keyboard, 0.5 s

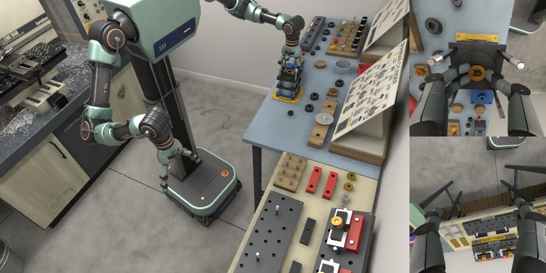R -200 768 537, 10 99 -6, 66 -2 75, 126, tips 0 -75 146, 12 74 147, -12 74 147. L 296 877 1172, 0 100 0, -87 0 49, 24, tips 0 21 145, 12 -21 147, -12 -20 146. Base. Camera 1866, -11 74 66, 99 15 0

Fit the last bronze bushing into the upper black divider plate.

L> r2 z4 thumb 0 10 2 index 0 -11 2 middle 0 -6 1
